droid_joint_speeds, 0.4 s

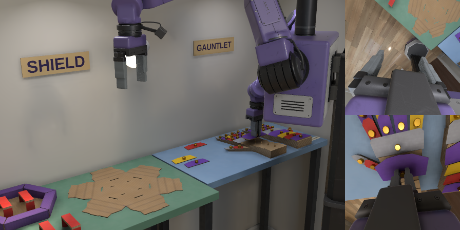R joints 150 65 -26 119 -89 -34 71, 298 -446 70, 0 0 -100, -47 -88 0, 14. L joints 161 -15 -35 102 49 -86 -14, 445 382 467, 0 0 -100, 0 -100 0, 94. Torso joints 834. Base. Camera -135 1314 687, 42 -86 -28, -90 -44 -2

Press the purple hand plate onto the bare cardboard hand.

[-0.32, 0.26, 0.31, -0.16, -0.19, -0.13, 0.09, 0.89, 0.00, 0.00, 0.00, 0.00, 0.00, 0.00, 0.00, 0.00, 0.000, 0.000, 0.000, 0.000]
